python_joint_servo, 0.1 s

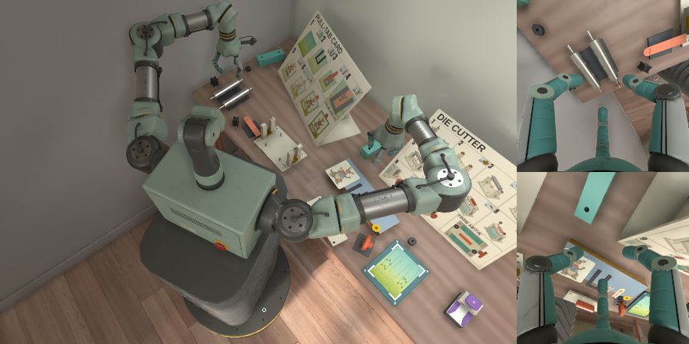R joints 107 57 -112 97 -111 97 -52, 497 -367 131, 0 0 -100, -51 -86 0, 66, tips 0 -41 146, 36 21 147, -35 20 147. L joints 109 37 -112 75 -104 101 -110, 585 274 186, 0 0 -100, -40 -92 0, 66, tips 0 41 147, 36 -21 147, -35 -21 146. Torso joints 328. Base. Camera -246 -273 1110, 43 23 -87, 45 -89 -1
right.servo_j([1.873, 1.000, -1.962, 1.689, -1.942, 1.698, -0.904])
right.gripper.move(0.066)
right.move_thumb(0.000, -0.041, 0.146)
right.move_index(0.036, 0.021, 0.147)
right.move_middle(-0.035, 0.020, 0.147)
left.servo_j([1.904, 0.638, -1.951, 1.315, -1.812, 1.767, -1.916])
left.gripper.move(0.066)
left.move_thumb(0.000, 0.041, 0.147)
left.move_index(0.036, -0.021, 0.147)
left.move_middle(-0.035, -0.021, 0.146)
torso.move(0.328)
base.move(0.000, 0.000, 0.000)

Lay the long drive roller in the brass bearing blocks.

right.move_index(0.036, 0.020, 0.147)
right.move_middle(-0.035, 0.021, 0.147)
left.servo_j([1.878, 0.643, -1.948, 1.326, -1.818, 1.740, -1.896])
left.gripper.move(0.067)
left.move_index(0.036, -0.021, 0.146)
left.move_middle(-0.036, -0.021, 0.146)
